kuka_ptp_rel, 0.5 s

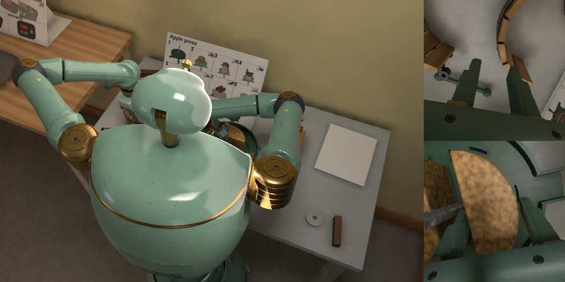R joints 83 9 -102 108 123 -125 68, 321 -50 889, -6 -34 -94, -98 20 -1, 60. L joints 106 57 -119 118 108 -82 162, 409 271 917, -1 1 -100, 98 -21 -1, 33. Torso joints 337. Base. Camera -357 -201 2015, 53 13 -84, 21 -98 -2

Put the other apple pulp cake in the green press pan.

R: PTP_REL {A1 0.33, A2 -3.02, A3 0.54, A4 -4.69, A5 0.68, A6 0.04, A7 -1.88}
L: PTP_REL {A1 0.02, A2 -0.08, A3 0.00, A4 0.01, A5 0.02, A6 -0.03, A7 0.10}
